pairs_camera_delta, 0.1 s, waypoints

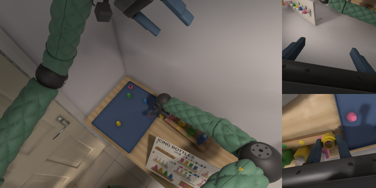R 140 140 1097, 6 49 87, -73 -57 37, 35. L 63 -157 379, 76 46 45, -44 -14 89, 110. Base. Camera 1169, -6 -49 -87

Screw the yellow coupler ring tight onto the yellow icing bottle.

R: position x=+95 y=+0 z=-41 rotation rx=-0.1 ry=+0.2 rz=+0.0 grip=-11 | L: position x=+1 y=+1 z=-1 rotation rx=+0.0 ry=+0.0 rz=+0.0 | base forward=+0 left=+1 turn_left=+0.0
